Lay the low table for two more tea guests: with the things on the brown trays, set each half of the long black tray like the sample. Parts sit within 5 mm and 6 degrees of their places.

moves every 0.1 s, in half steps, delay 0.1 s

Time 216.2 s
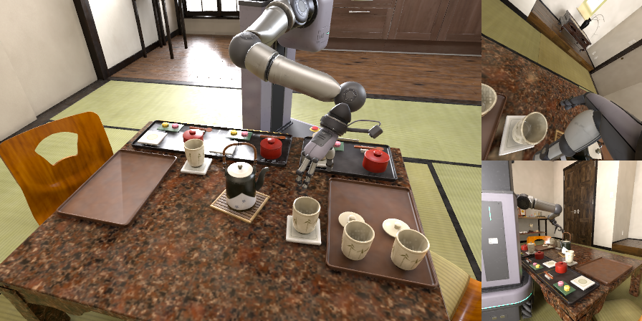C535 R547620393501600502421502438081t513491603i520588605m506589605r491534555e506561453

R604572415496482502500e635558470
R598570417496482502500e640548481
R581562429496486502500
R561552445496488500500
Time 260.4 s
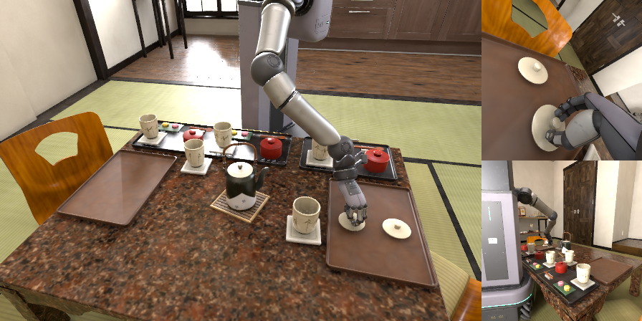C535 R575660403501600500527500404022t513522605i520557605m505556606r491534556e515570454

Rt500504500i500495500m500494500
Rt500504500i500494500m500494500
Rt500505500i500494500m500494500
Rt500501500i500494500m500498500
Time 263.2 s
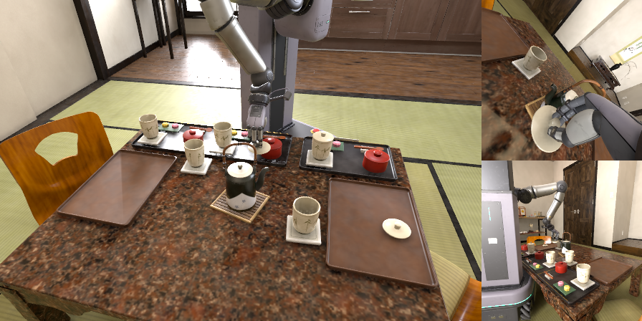C535 R505627454501600499469500405010t513526604i520550606m505548605r491536547e478517471

R373498573502534500500
R373498575502534500500
R374498577500534500500m500495498r500501500e497486512
R376500579500534502500
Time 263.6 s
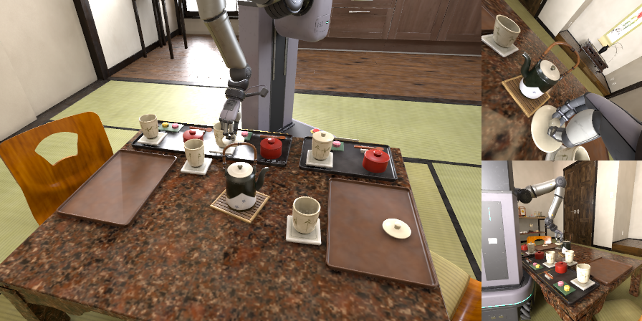C535 R484627466501600500452500412010t513526604i520550606m505548605r491536547e477512474

R378500583500534502500
R380500583500536502500
R382498586500536500500
R382498586500534500500e495532493
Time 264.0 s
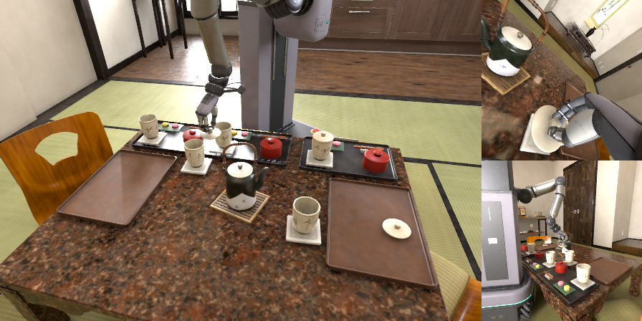C535 R465627479501600499436500423010t513526604i520550606m505549605r491536547e476514475

R382498586502534500500
R381498588502534502500
R381498588502534502500
R381498588500534502500
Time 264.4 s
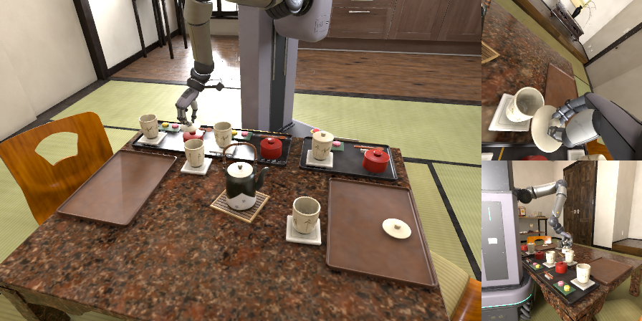C535 R443627494501600500421500438010t513526604i520550606m505549605r491536547e475521473

R384496584500534502500
R386494578500532502500e536670455
R387496572500530502500e545696474
R387498576500530500500
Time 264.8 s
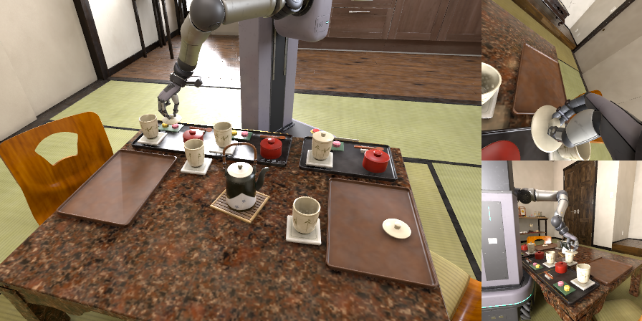C535 R424627506500600500412500452010t513526604i520550606m505549605r491536547e479544467

R388502584500532500500
R389504588500534500500
R404506580500530502500
R424508565500526502500
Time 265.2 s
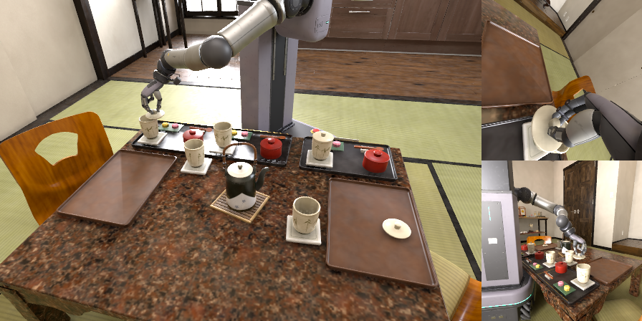C535 R409628517501600500406501466010t513526604i520550606m505549605r491536547e479566477

R448508545
R469506527
R485504515500506502500
hold
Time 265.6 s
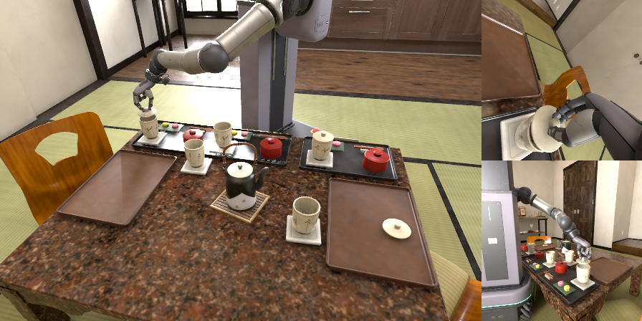C535 R402629523501600500404501473010t513526604i520550606m505549605r491536547e477570484

R500500502500502502500
hold
R502498500
hold
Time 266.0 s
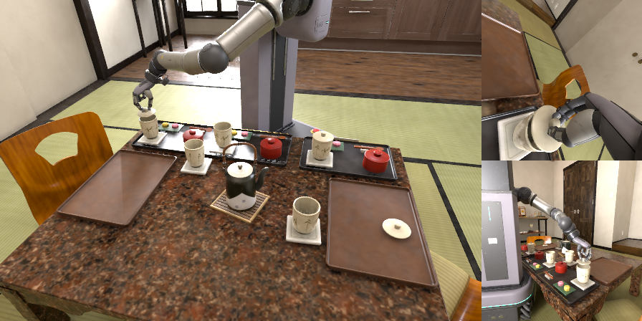C535 R401630523500600500404500474010t513526604i520550606m505549605r491536547e477571484

hold
hold
hold
R502496498
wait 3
R502514500
R502530500
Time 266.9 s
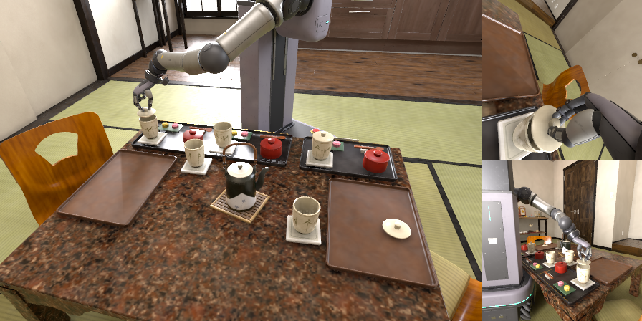C535 R401630523500600500404500474010t513526604i520550606m505549605r491536547e478571484

R502536502
R500528502
R500516502
R500506500
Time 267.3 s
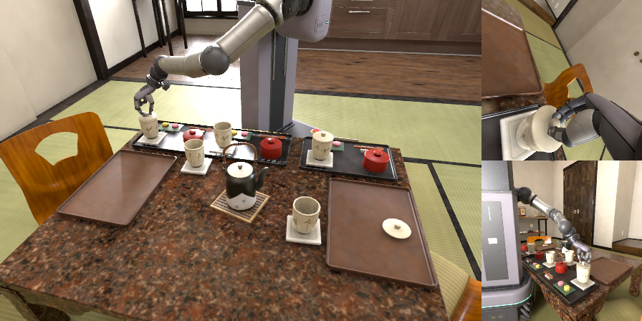C535 R401635523500600499404500473010t513526604i520550606m505549605r491536547e478573486

hold
hold
hold
R502498500t500506499i499497499m500498500
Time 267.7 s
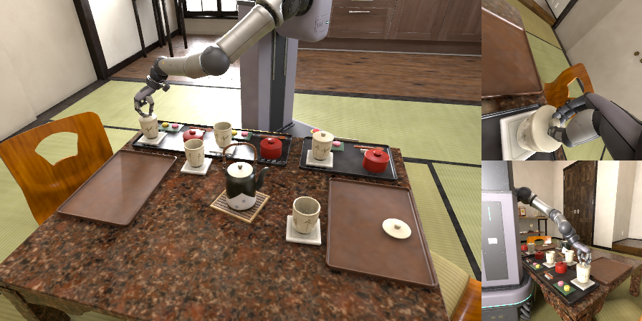C535 R401635523500600499404500474010t513526604i520550606m505549605r491536547e478573487

Rt500501500i500499500m500499500
Rt500499500i500502500m500501500
Rt500498500i500503500m500503500
Rt500497500i500504500m500504500
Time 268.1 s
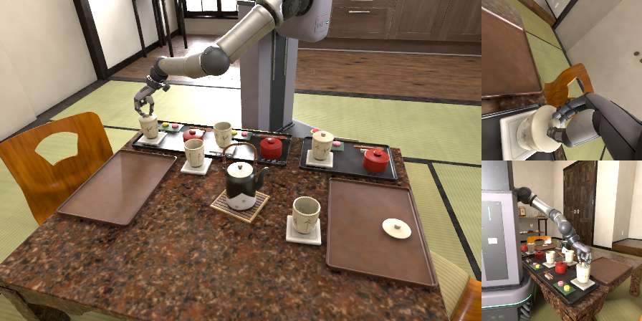C535 R401635523500600500404500474014t512524605i520552606m505550606r491536547e478573487

Rt500492500i500508500m500510500r500499502
Ri500509500m500510500r500498505
Rm500508499r500498506
Rr500499505
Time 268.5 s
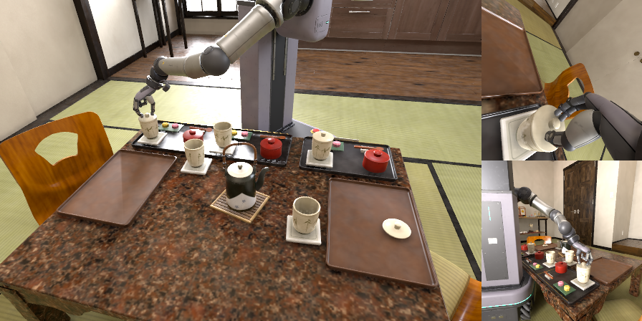C535 R401635523500600500404500474031t512517605i520561606m505561606r491534552e478573487

Rr500499503
Rr500500502
hold
R502486500r500500501
R502464500
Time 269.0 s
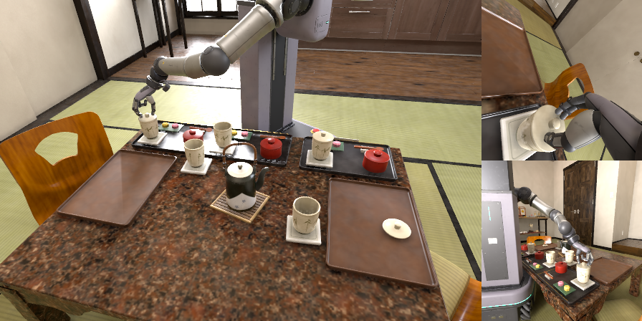C535 R401635523500600500404500474033t512516605i520562606m505562605r491534555e478573486

R513452489500498500500
R537454469500494500500
R565468446500488500500t500501500
R589478426500484500500e519416405
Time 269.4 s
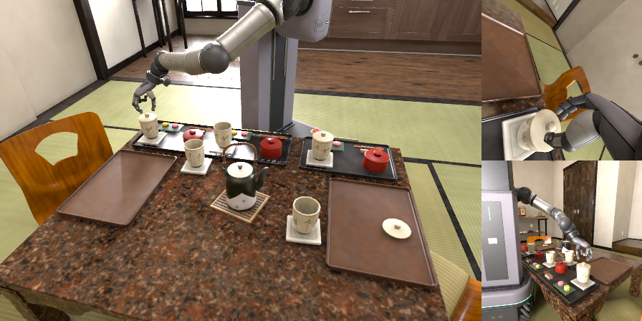C535 R406629519500600500404500471033t512517605i520562606m505562605r491534555e479568479

R602488421500482500500e512388411
R601492423500484500500
R597496433500484500500
R600500435500484498500e456304524
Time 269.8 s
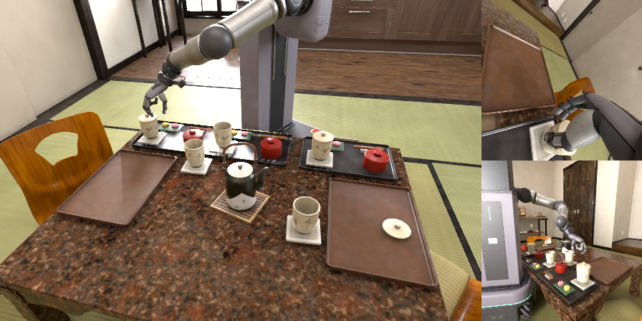C535 R421627506499600500408499462032t512517605i520562606m505562605r491534555e480547467

R611502428500482496500e457316550
R620502415500478496500
R623498403500476498500
R623496403500474498500
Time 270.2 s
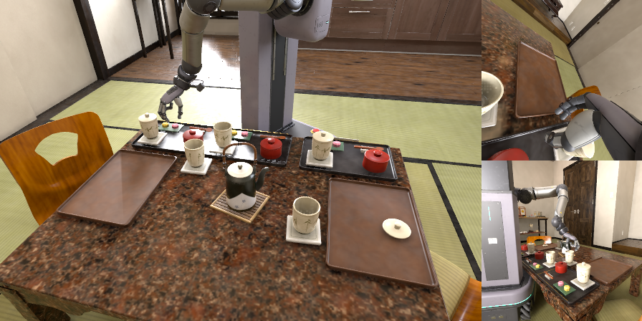C535 R439628495499600500412499453032t512517605i520562606m505562605r491534555e475522473

R625496407500474498500
R625496411500476498500
R626496415500476500500e512474497
R626496417500476500500e513484493
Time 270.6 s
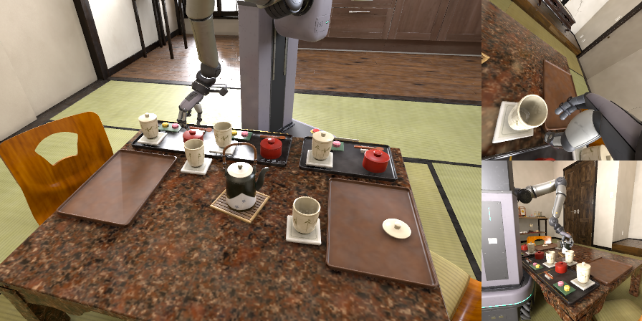C535 R458628481500600500419500442032t512517605i520562606m505562605r491534555e476514475

R628496421500474500500e511494491
R628498421498474500500e505502490
R630496424498474500500e503510488
R629496426500474498500e505520484
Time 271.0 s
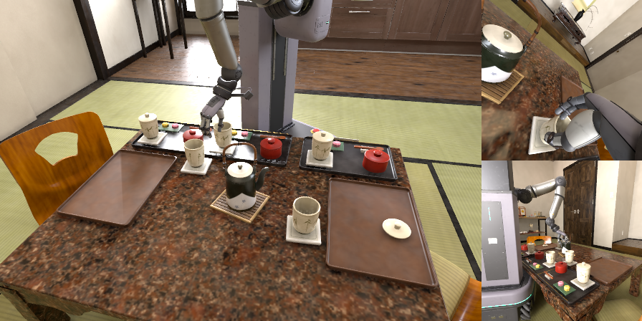C535 R479627468500600500427500431032t512517605i520562606m505562605r491534555e477513473

R631496426500474498500
R631498428500476500500
R633496428500476500500
R631496430500476500500
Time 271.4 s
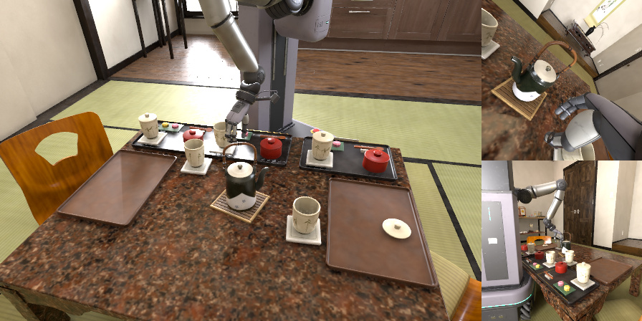C535 R499627456500600500438500422032t512517605i520562606m505562605r491534555e478519470

R633496430500476500500
R633498430500476500500
R633498430500476500500
R633498430500474500500
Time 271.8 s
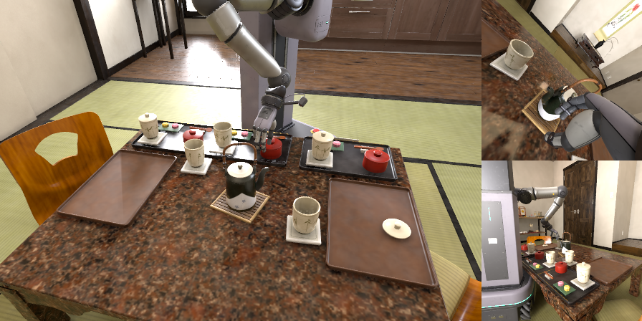C535 R523627444500600500450500414032t512517605i520562606m505562605r491534555e480530465

R633498430498474500500
R633500430498476498500
R633500430498476498500
R633500428500476498500e564578464
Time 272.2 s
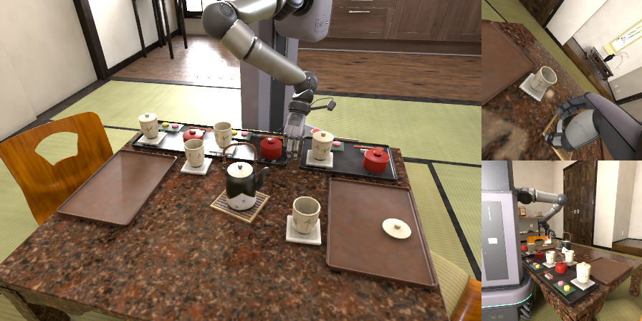C535 R542627434500600500461500408032t512517605i520562606m505562605r491534555e487542459

R631502428500476500500e569576466
R629504426500476500500e575574471
R629504426500476500500
R628506423498476500500
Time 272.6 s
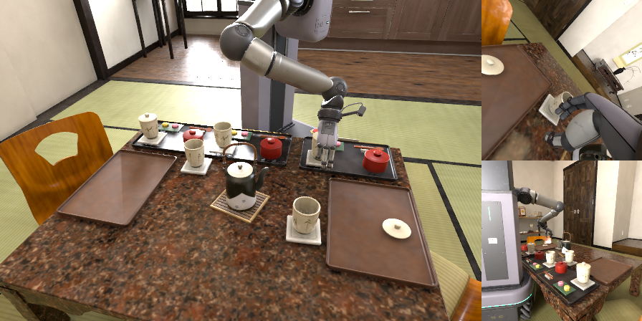C535 R562628422500600501473500404032t512517605i520562606m505562605r491534555e499554454

R628508423498476500500
R626510421498476500500
R624510419498476500500e606540486
R622512419498476498500e609536492
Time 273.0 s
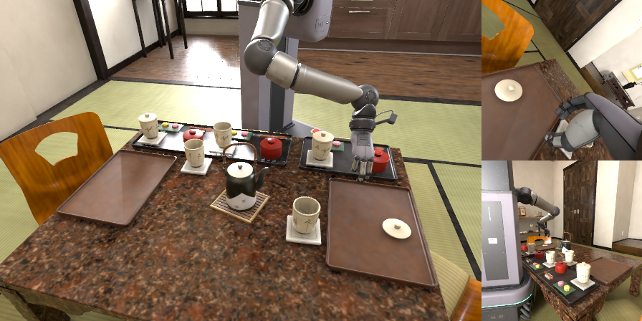C535 R583630410500600500486500401032t512517605i520562606m505562605r491534555e515562450

R618512418498476498500e615530497
R601512429498480498500
R582510441498484500500
R556506461498488500500
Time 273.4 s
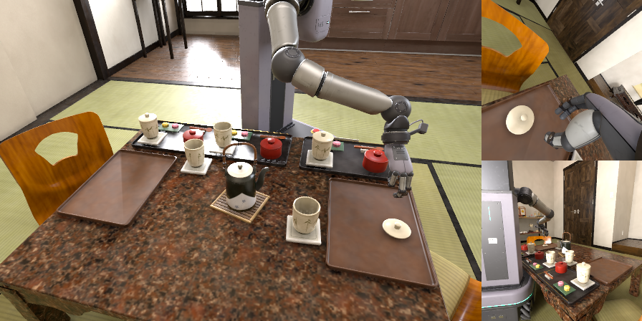C535 R600632398500600500497500400032t512517605i520562606m505562605r491534555e533566450

R534504475
hold
hold
hold
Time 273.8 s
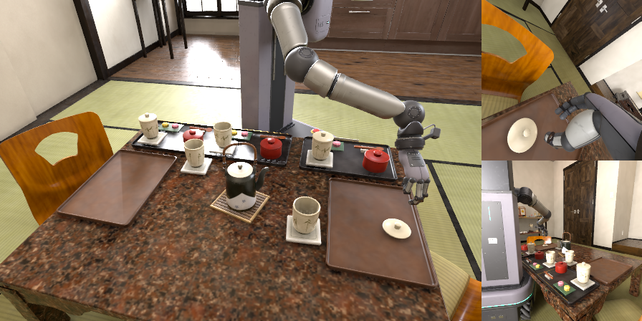C535 R604633395500600500501500400032t512517605i520562606m505562605r491534555e538566450

R500498500
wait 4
R500498502
hold
hold
R500500502
R500512502e498516502
R500528502e498534502
R500548502e500550502
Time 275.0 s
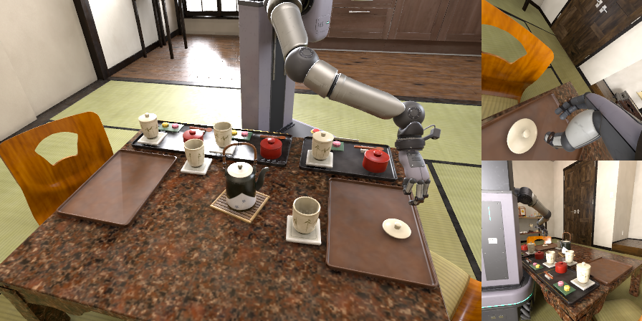C535 R604634395500600500500500400032t512517605i520562606m505562605r491534555e538568450

R500562502e502558502
R500564502e502558502
R500560500e502556500
R500556500e500556500
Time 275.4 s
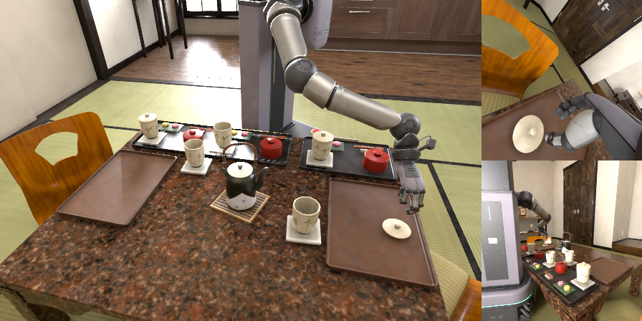C535 R604643395500600500500500400032t512517605i520562606m505562605r491534555e538577451

R500552500e498556500
R500542502e494554497
hold
hold
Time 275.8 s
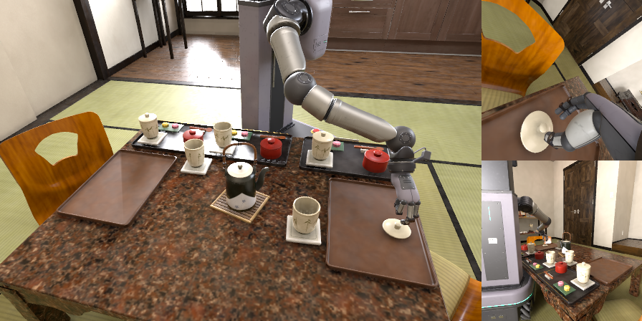C535 R604652395500600500501500400032t512517605i520562606m505562605r491534555e538585450

hold
R500500500
hold
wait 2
R502512502t500499500i500501500
